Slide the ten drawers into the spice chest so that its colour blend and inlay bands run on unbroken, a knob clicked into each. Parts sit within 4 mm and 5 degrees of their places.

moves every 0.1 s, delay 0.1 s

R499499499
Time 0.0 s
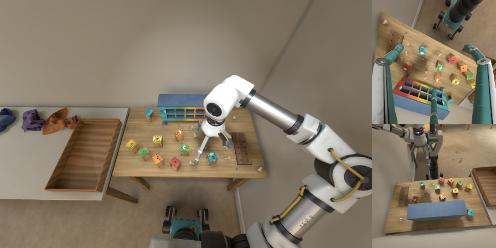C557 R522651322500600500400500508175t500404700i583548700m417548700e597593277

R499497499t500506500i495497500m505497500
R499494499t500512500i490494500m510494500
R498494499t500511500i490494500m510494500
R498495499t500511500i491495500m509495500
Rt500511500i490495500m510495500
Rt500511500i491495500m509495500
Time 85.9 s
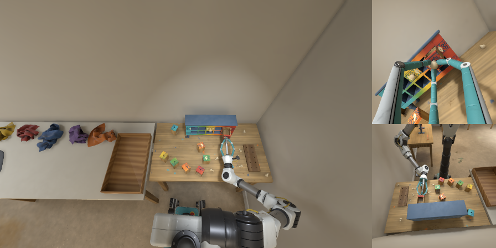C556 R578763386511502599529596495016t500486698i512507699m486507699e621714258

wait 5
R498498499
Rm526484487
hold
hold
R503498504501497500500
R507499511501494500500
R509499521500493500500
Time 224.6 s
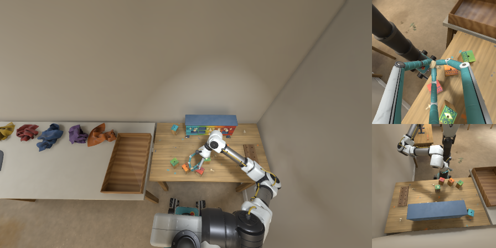C556 R507756328449575458498548588014t500485699i510506698m489506698e606711293

R482540524463537491500
R485541522467530492500
R489537516475522494500
R492530511484514496500
R495520505492508498500
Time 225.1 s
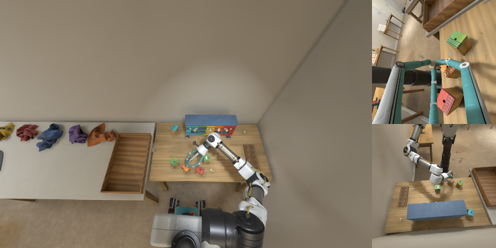C557 R499772337434558452542582540014t500485699i510506698m489506698e596718295

R497512501
R499506499
R499502499
hold
hold
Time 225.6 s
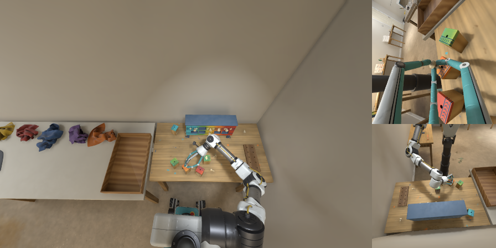C557 R498778339431555453545583531014t500485699i510506698m489506698e593720295

hold
hold
hold
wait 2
R499500499
R499502499499500501500
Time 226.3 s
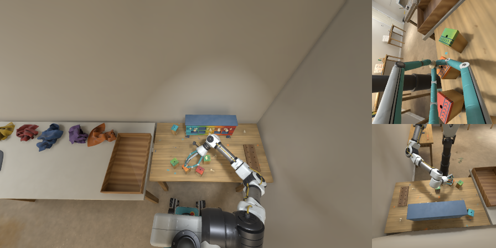C557 R498778339431555453545583531014t500485699i510506698m489506698e593720295

R499503499498500502500
R499504499497500503500t500509497i498494499m503493498
R498504498
R497504498
R497503497
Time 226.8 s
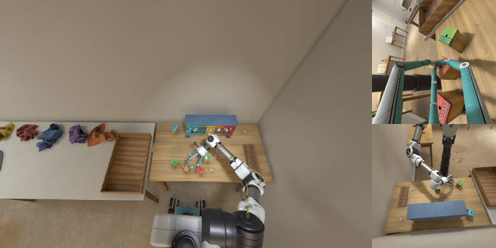C557 R498779339430552452543585529014t500485699i511506699m489506698e592721295

R496503497
hold
R496501498
R498501498499500502500
R500502499496500506500
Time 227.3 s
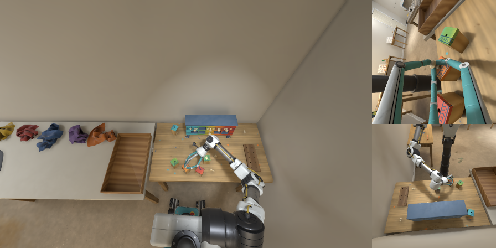C557 R497781338430552451543586529014t500485699i511505699m489506698e591722295

R502503501494500509500
R503505502492500512500
R502504502493500510500
R501504501
R500503500
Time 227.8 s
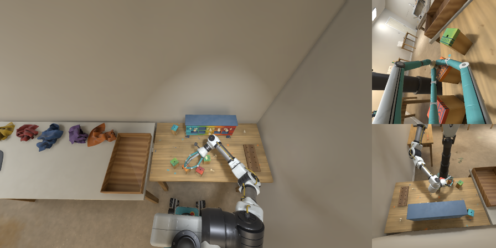C557 R497782338424538448531592521014t500484699i511505699m489505698e586724296

R500502499
R500501499500500500500m502496499
hold
hold
hold
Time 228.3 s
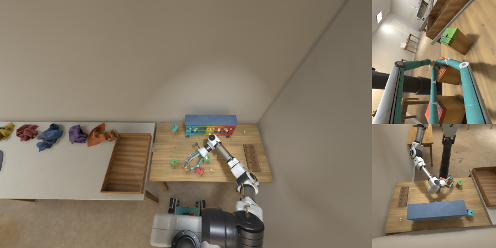C557 R497782338423536447529593520014t500484699i511504699m489505698e585724296

R499500499
R499501499
hold
R499501499
hold
hold
